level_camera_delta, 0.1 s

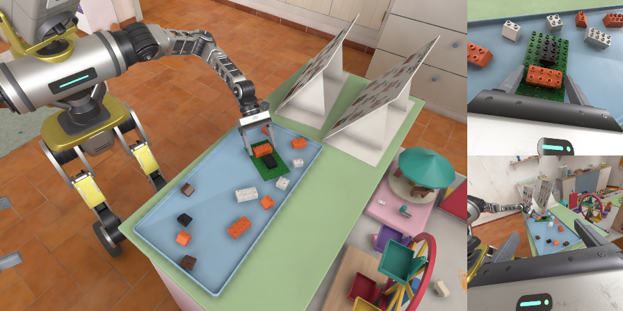R -370 431 209, 81 17 56, 57 -3 -82, 110. L 95 745 663, 29 68 -67, -91 0 -40, 80. Base. Camera 774, 0 76 65, 100 0 0

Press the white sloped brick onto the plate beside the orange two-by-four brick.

R500500500 L503492499500501500500 B500500500
